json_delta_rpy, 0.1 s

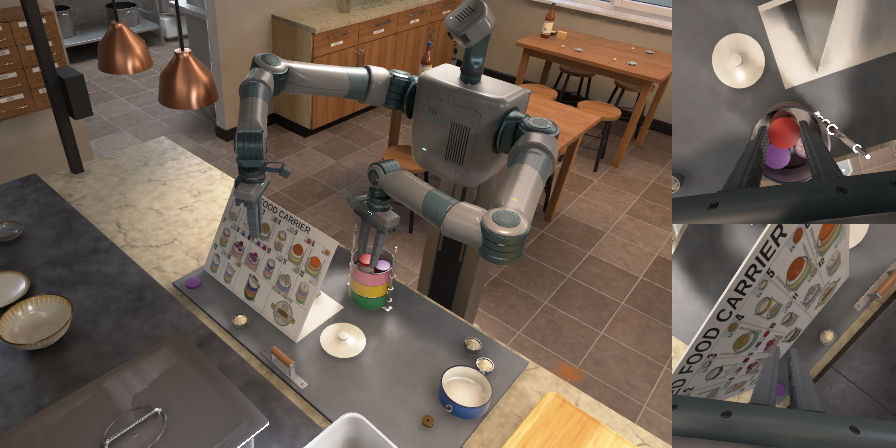R 701 -199 250, 0 0 -100, 87 50 0, 13. L 498 31 180, 12 -2 -99, -17 -99 0, 44. Base. Camera 1393 709 1102, -60 -54 -59, -69 72 4

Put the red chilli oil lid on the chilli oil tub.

{"left": {"position": {"x": 0.6, "y": -0.2, "z": -6.3}, "grip": 0.32}}
